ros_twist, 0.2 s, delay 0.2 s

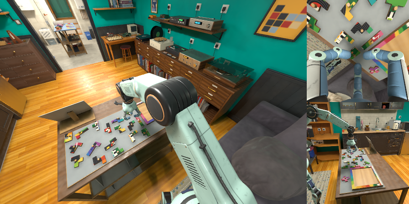R 474 374 978, -1 -1 -100, 77 -63 0, 29, tips 0 -25 133, 18 10 133, -18 10 133. Base. Camera 51 213 1563, 70 2 -72, 3 -100 0

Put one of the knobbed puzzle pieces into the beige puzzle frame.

twist: {linear: {x: 0.000, y: 0.000, z: -0.005}, angular: {x: 0.02, y: -0.01, z: 0.00}}
gripper: {position: 0.016}
thumb: {thumb_x: 0.000, thumb_y: 0.011, thumb_z: -0.008}
index: {index_x: -0.014, index_y: -0.007, index_z: -0.010}
middle: {middle_x: 0.014, middle_y: -0.007, middle_z: -0.010}
cmd_vel: {linear: {x: 0.000, y: 0.000}, angular: {z: 0.00}}
